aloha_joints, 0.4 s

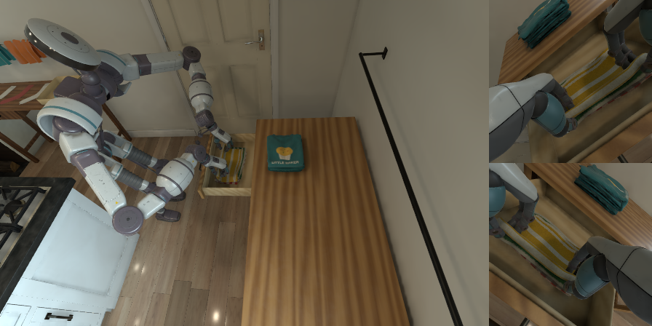R joints 76 46 -76 116 36 -75 64, 612 -104 727, -20 -2 -98, 97 13 -20, 17, tips 21 39 153, 30 77 155, 6 77 154. L joints 97 44 -101 115 38 -67 79, 615 89 721, -18 2 -98, -98 12 18, 17, tips 21 -40 153, 30 -77 154, 6 -77 154. Torso joints 434. Base. Camera 972 -858 1886, -14 57 -81, 99 8 -12
[1.690, 0.770, -1.771, 2.014, 0.655, -1.162, 1.376, 0.14, 0.021, -0.040, 0.153, 0.030, -0.077, 0.154, 0.006, -0.077, 0.154, 1.334, 0.800, -1.321, 2.025, 0.620, -1.307, 1.110, 0.14, 0.021, 0.039, 0.153, 0.030, 0.077, 0.155, 0.006, 0.077, 0.154, 0.434, 0.000, 0.000, 0.000]

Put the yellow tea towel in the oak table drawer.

[1.695, 0.768, -1.770, 2.009, 0.681, -1.165, 1.365, 0.31, 0.021, -0.030, 0.153, 0.030, -0.086, 0.155, 0.006, -0.086, 0.155, 1.340, 0.795, -1.320, 2.017, 0.642, -1.318, 1.101, 0.31, 0.021, 0.030, 0.153, 0.030, 0.086, 0.155, 0.006, 0.086, 0.154, 0.433, 0.000, 0.000, 0.000]
